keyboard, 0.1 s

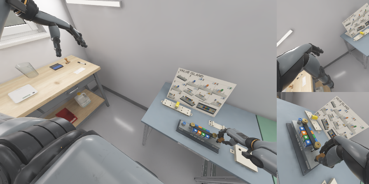R 526 624 173, 0 100 1, -4 -1 100, 12, tips 17 33 123, 25 63 125, 6 62 124, -13 42 57. L -295 170 420, 0 100 0, -51 0 -86, 96, tips 17 13 122, 29 -106 123, 6 -107 125, -18 -107 121. Base. Camera 722, 0 73 68, 100 0 0

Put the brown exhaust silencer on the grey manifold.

R> f2 i1 x12
